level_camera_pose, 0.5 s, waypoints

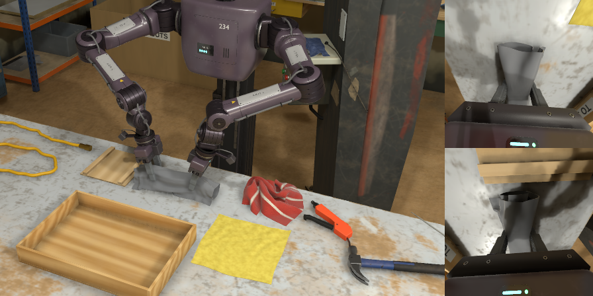R -189 1066 1549, 24 97 -8, 32 0 95, 44. L -55 1067 1503, -24 97 9, -32 0 -95, 44. Base. Camera 1114, 2 53 85, 100 -3 0
R453766637524597492532500595044 L486767626476597509468500405044 B500500500

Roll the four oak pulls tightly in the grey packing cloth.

R453761637525597492532500595041 L486761626475597508468500405042 B501500500
